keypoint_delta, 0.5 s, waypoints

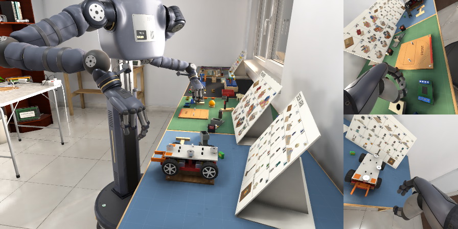R -112 274 624, 0 100 0, 86 0 -51, 36, tips 15 21 124, 24 72 125, 6 72 125, -10 40 66, -21 40 59. L 158 421 1482, 0 100 0, -44 0 90, 19, tips 15 -30 124, 24 -64 125, 6 -63 125, -10 -40 65, -21 -39 59. Base. Camera 1216, 0 33 94, 100 0 0

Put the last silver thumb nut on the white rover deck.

R500500500504500498496500502t501500500i500501500m500500500r500500500l500500499 L499488500507499485493499514t501487496i499508498m500507497r500500494l501500496 B500500500
